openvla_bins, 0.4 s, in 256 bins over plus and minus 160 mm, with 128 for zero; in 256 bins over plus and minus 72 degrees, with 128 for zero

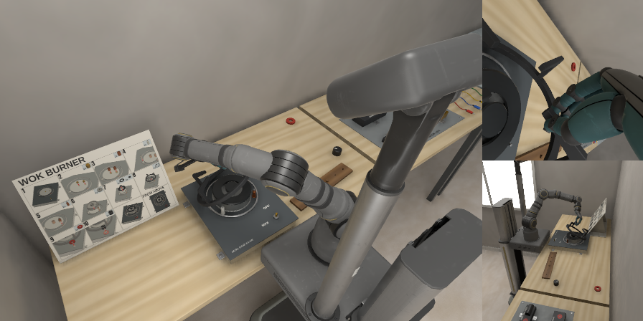R -52 17 1025, 56 65 51, 13 -68 72, 0, tips 16 34 103, 21 49 106, 6 46 105. Base. Camera 938, -1 -71 -71

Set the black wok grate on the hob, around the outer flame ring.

156 149 141 133 110 146 0 128 128 128 128 128 128 128 128 128 128 128 128
